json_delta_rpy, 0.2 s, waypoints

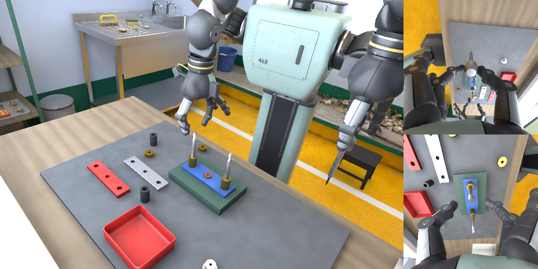R 519 -43 183, -1 0 -100, -99 11 1, 50, tips 0 -35 145, 23 102 129, 0 33 147, -23 102 129. L 514 290 295, 0 -1 -100, 99 -10 1, 20, tips 0 21 145, 23 -78 145, 0 -17 146, -23 -78 145. Base. Camera 997 300 532, -70 -47 -54, -60 80 8

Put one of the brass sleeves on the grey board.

{"right": {"position": {"x": 0.1, "y": 0.5, "z": -20.6}, "rotation": {"roll": 0.0, "pitch": 0.1, "yaw": 0.0}, "grip": 0.34, "thumb": {"thumb_x": 0.0, "thumb_y": 5.0, "thumb_z": 0.0}, "index": {"index_x": 0.0, "index_y": -0.4, "index_z": 0.5}, "middle": {"middle_x": 0.0, "middle_y": -5.0, "middle_z": 0.0}, "ring": {"ring_x": 0.0, "ring_y": 0.1, "ring_z": -0.1}}, "left": {"position": {"x": -0.2, "y": 0.2, "z": 0.5}, "rotation": {"roll": 0.1, "pitch": 0.0, "yaw": 0.0}, "grip": 0.04, "thumb": {"thumb_x": 0.0, "thumb_y": -12.9, "thumb_z": -5.0}, "index": {"index_x": 0.0, "index_y": -0.9, "index_z": -0.1}, "middle": {"middle_x": 0.0, "middle_y": 19.8, "middle_z": -8.8}, "ring": {"ring_x": 0.0, "ring_y": -0.9, "ring_z": -0.2}}}
